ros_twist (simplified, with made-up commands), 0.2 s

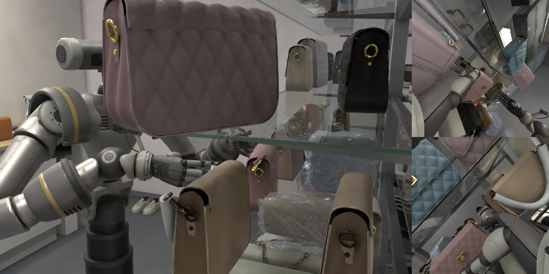R 509 -77 122, 29 96 -3, 96 -29 -6, 81, tips 13 -11 103, 18 88 104, 3 90 105, -11 90 102, -24 88 86. L 406 171 101, -1 -100 -3, -100 1 -9, 25, tips 47 -87 63, 23 -120 81, 4 -129 86, -15 -122 82, -34 -104 71. Camera 1034 -716 339, -62 76 -19, 78 63 0

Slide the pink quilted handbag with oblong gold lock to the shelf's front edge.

right_twist: {linear: {x: -0.101, y: -0.044, z: 0.002}, angular: {x: 0.02, y: 0.01, z: 0.56}}
right_gripper: {position: 0.080}
right_thumb: {thumb_x: 0.000, thumb_y: 0.000, thumb_z: 0.000}
right_index: {index_x: 0.000, index_y: 0.000, index_z: 0.000}
right_middle: {middle_x: 0.000, middle_y: 0.000, middle_z: 0.000}
right_ring: {ring_x: 0.000, ring_y: 0.000, ring_z: 0.000}
right_little: {little_x: 0.000, little_y: 0.000, little_z: 0.000}
left_twist: {linear: {x: -0.078, y: 0.031, z: 0.001}, angular: {x: 0.01, y: 0.01, z: -0.24}}
left_gripper: {position: 0.025}
left_thumb: {thumb_x: 0.000, thumb_y: 0.000, thumb_z: 0.000}
left_index: {index_x: 0.000, index_y: 0.000, index_z: 0.000}
left_middle: {middle_x: 0.000, middle_y: 0.000, middle_z: 0.000}
left_ring: {ring_x: 0.000, ring_y: 0.000, ring_z: 0.000}
left_little: {little_x: 0.000, little_y: 0.000, little_z: 0.000}
